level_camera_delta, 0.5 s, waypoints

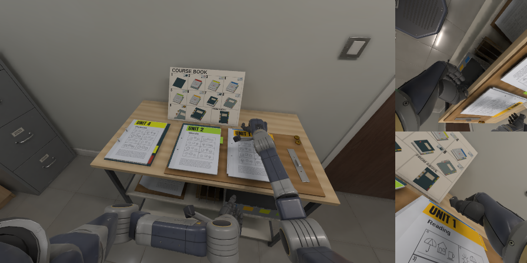R 280 551 628, 13 82 56, 12 -57 81, 0, tips 58 71 97, 21 67 126, 4 67 125, -13 66 122, -27 68 109. L 121 561 252, 47 26 84, 13 -96 23, 26, tips 15 -27 124, 21 -68 126, 4 -67 126, -12 -68 122, -28 -70 109. Base. Camera 594, 0 66 75, 100 0 0

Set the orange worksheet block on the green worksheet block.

R500502500500500500500t507499498i500500499m500500500r500501500l502500500 L501499500500500500501t500500500i500500499m500500500r500499500l500500500
